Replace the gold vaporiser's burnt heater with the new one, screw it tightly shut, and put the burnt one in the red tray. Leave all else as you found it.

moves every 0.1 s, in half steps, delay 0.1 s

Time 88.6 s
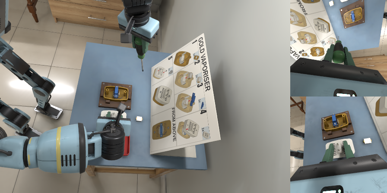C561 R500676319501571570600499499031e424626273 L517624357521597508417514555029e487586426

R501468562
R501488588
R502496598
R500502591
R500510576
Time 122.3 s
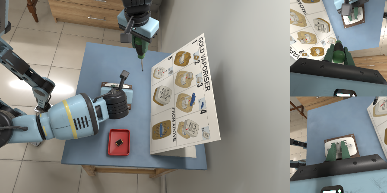C561 R501674347501571570600500498019e428626282 L517624357521597508417514555029e487586426

hold
hold
hold
R500494492
R501486477502500500500
R499480461508500500500 L493500489499500504500
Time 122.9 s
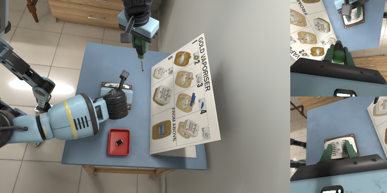C561 R501674346501571570600500499041e428626282 L517624357521597508417514555029e487586426

R498480449518500500500 L482500467495500514500
R499484447523502501500 L470504448492500525500e500504457
R501486454520502499500 L463510435489502530500e498508451
R500490467515500501500 L468520446490502525500e499518461
R499492480508500500500 L483534471e500522482
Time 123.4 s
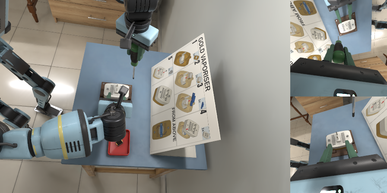C561 R501669334502561579600500497041e424628275 L512625347506600502416504555029e487587418

R500496492 L496540493e501520498
L500534500
L500524502
L500508500500502500500
L500502500
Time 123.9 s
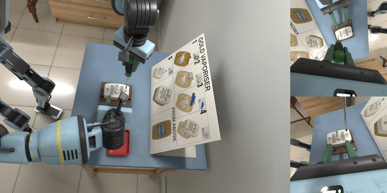C561 R501668332502558582600500497041e424628274 L509634344500600500416500555029e487592416

L500500500
hold
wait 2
L500510502
L503520503
L502526501
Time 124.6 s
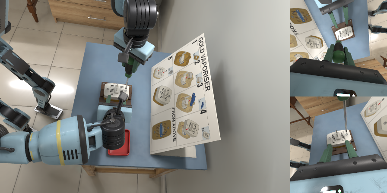C561 R501668332502558582600500497041e424628274 L509636344500600500417500556029e487593416

L500524500500508500500
L498516500500548500500
L499508502498592500500
L500508502498614500500e501500504
L500508502500618500500e500496506
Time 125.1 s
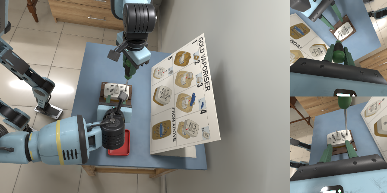C561 R501668332502558582600500497041e424628274 L509639345500600500459500591029e487595417

L500510502500618500500e500500506
L501510504498618500500e501504506
L501510504498618500500e501504506
L503510503498618500500e501504504
L503510503500618500500e500504502
